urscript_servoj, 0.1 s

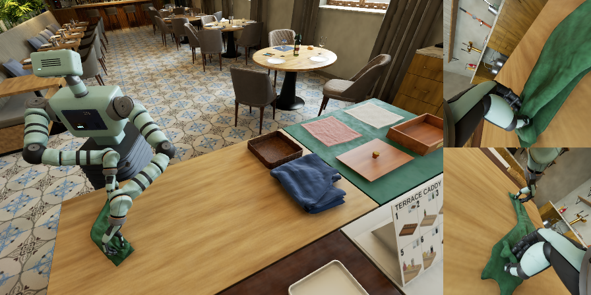R joints 89 -4 -97 91 72 -108 154, 348 166 20, 7 0 -100, 99 7 7, 20, tips 13 22 105, 18 55 105, 3 55 105. L joints 47 52 -43 82 68 -54 5, 610 288 22, 17 21 -96, -79 62 0, 19, tips 12 -23 105, 18 -54 105, 4 -55 106. Torso joints 244. Base. Camera 1021 780 853, -78 -8 -62, -5 100 -6
servoj([1.5524, -0.0698, -1.6995, 1.5867, 1.2545, -1.8835, 2.6871]) # right
rq_move(192) # right
set_thumb([0.013, 0.022, 0.105]) # right
set_index([0.018, 0.055, 0.105]) # right
set_middle([0.003, 0.055, 0.105]) # right
servoj([0.8126, 0.9155, -0.7493, 1.4238, 1.1935, -0.9479, 0.0901]) # left
rq_move(196) # left
set_thumb([0.012, -0.023, 0.105]) # left
set_index([0.018, -0.054, 0.105]) # left
set_middle([0.004, -0.055, 0.106]) # left
set_torso([0.244])
set_base([0.000, 0.000, 0.0000])

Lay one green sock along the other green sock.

servoj([1.5223, -0.0671, -1.6776, 1.5950, 1.2454, -1.9233, 2.6852]) # right
rq_move(178) # right
set_thumb([0.012, 0.021, 0.105]) # right
set_index([0.018, 0.057, 0.105]) # right
set_middle([0.003, 0.057, 0.105]) # right
servoj([0.8139, 0.9191, -0.7479, 1.4285, 1.1961, -0.9513, 0.0927]) # left
rq_move(183) # left
set_thumb([0.012, -0.022, 0.105]) # left
set_index([0.018, -0.056, 0.105]) # left
set_middle([0.004, -0.056, 0.106]) # left
set_torso([0.243])
set_base([0.000, 0.000, -0.0001])
